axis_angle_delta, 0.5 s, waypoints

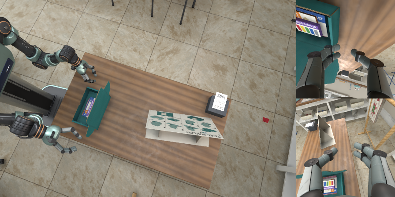R 625 -218 381, 80 -9 -59, -19 -98 -11, 40, tips 0 -29 146, 12 28 147, -12 28 146. L 515 185 136, 47 -18 -86, -3 98 -21, 25, tips 0 22 145, 12 -21 146, -12 -20 146. Base. Camera 967 -157 1327, -6 24 -97, 97 24 -1

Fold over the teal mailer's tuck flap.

right position: 0.1 0.8 -2.6; rotation: 0.37 0.79 0.49 7.9; gripper: 4.5; thumb: 0.0 -0.4 0.0; index: 0.0 0.4 0.0; middle: 0.0 0.4 0.1
left position: -1.0 -2.4 -0.5; rotation: -0.73 0.51 0.45 14.0; gripper: 1.3; thumb: 0.0 -1.0 -0.3; index: 0.0 0.8 -0.2; middle: 0.0 0.8 -0.2
base: 0.0 0.0 0.0
